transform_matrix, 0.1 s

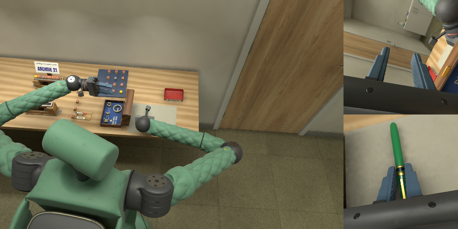R 676 -62 17, 68 9 -73, 14 -99 0, 15. L 640 121 296, 1 -100 0, -8 0 -100, 38. Camera -223 -296 1482, 55 4 -84, 17 -98 6
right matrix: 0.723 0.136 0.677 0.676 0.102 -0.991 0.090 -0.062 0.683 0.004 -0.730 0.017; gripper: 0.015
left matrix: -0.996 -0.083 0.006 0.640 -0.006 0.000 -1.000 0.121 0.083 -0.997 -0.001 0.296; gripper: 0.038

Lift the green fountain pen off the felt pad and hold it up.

right matrix: 0.723 0.136 0.677 0.677 0.101 -0.991 0.090 -0.062 0.683 0.003 -0.730 0.016; gripper: 0.000
left matrix: -0.996 -0.084 0.006 0.640 -0.006 0.002 -1.000 0.120 0.083 -0.997 -0.002 0.296
